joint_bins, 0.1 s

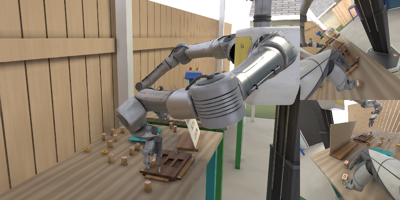R joints 60 71 -104 61 148 -88 -99, 396 -557 64, -57 -1 -82, -2 100 0, 22, tips 14 24 134, 17 78 135, 7 47 80, -11 44 72. L joints 51 64 -65 118 106 -63 -67, 472 197 112, 0 0 -100, 49 87 0, 25, tips 14 -22 134, 16 -80 135, 7 -47 80, -11 -43 71. Torso joints 842. Base. Camera 448 1145 543, 3 -98 -21, -100 -3 -1

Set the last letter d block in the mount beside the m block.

123 128 133 130 124 130 128 18 128 128 128 128 128 128 128 128 128 128 128 128 128 128 128 128 128 128 128 61 128 128 128 128 128 128 128 128 128 128 128 128 127 128 128 128
